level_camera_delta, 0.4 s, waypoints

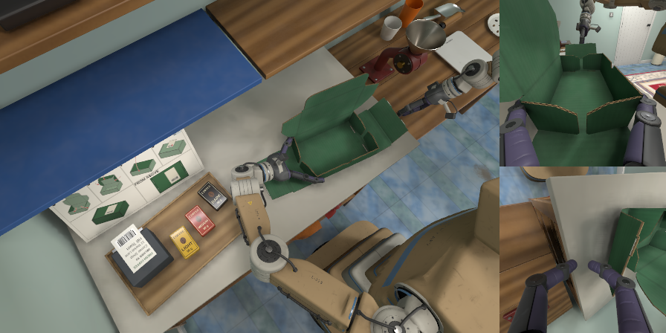R 521 973 592, -56 83 -4, -76 -53 -37, 16, tips 0 -17 146, 0 16 147. L 190 974 431, 88 24 41, 42 0 -91, 126, tips 0 86 140, 0 -90 138. Base. Camera 1874, 0 93 38, 100 0 0

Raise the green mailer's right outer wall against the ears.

R478499488500500500522t500486500i500514500 L501500500500500500500t500496501i500504502 B500500500
